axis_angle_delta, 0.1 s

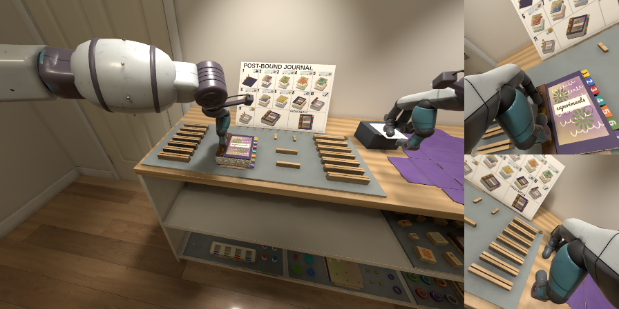R 742 -351 154, 0 0 -100, 100 0 0, 15, tips 24 32 133, 26 81 134, 8 54 91. L 792 148 65, -5 -2 -100, -98 -20 5, 11, tips 24 -36 133, 26 -81 136, 9 -54 92. Base. Camera 265 16 414, 78 15 -61, 18 -98 0

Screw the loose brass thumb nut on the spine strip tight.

right position: 0.0 -0.1 -0.2; rotation: 0.97 -0.18 -0.14 0.1; gripper: 1.5; thumb: 0.0 0.1 0.1; index: 0.0 0.1 0.1
left position: -0.2 0.0 -0.1; rotation: 0.03 0.00 1.00 28.0; gripper: 1.2; index: 0.0 0.1 0.0; middle: 0.0 0.0 0.0
base: 0.0 0.0 0.0
